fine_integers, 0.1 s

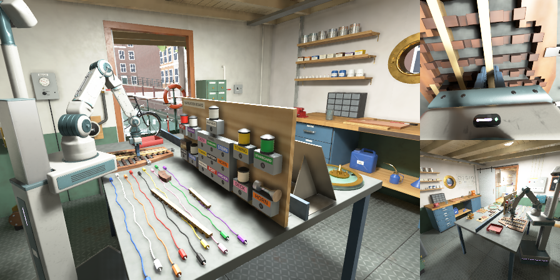R 447 49 896, -1 0 -100, -46 -89 1, 15. Base. Camera -473 -1106 1348, 82 51 -25, 53 -85 -2
44742,4915,89621,30491,-7399,-91,1549,0,0,0

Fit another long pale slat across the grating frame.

44748,4925,89112,30491,-7408,-94,37,0,0,0
